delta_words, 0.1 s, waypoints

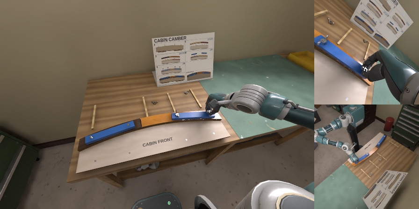R 256 472 357, 0 100 0, -14 0 99, 6, tips 16 34 125, 24 53 125, 6 57 125, -10 43 55, -22 42 51. Base. Head -13 50. Camera 564, 0 76 65, 100 0 0

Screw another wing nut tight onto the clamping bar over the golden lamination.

R down 6 tipaway 0 close 6t500511497i499496498m500491496r500499501l501499501 B500500500 E499500
